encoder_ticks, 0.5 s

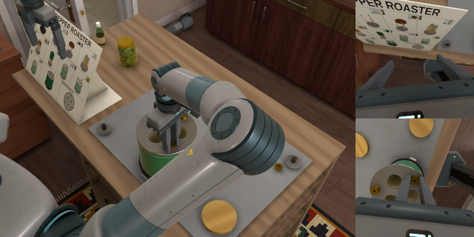R joints 146 33 -135 123 -53 64 161, 469 -191 217, 0 0 -100, -99 16 0, 25. L joints -28 136 37 101 128 -83 34, 543 359 298, 0 0 -100, 0 -100 0, 128. Torso joints 653. Base. Camera -57 -558 1056, 56 36 -75, 54 -84 -1
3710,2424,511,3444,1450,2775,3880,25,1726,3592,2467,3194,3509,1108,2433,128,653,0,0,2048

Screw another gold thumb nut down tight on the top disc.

3711,2420,510,3444,1448,2777,3882,39,1727,3592,2467,3195,3509,1109,2433,128,653,0,0,2048
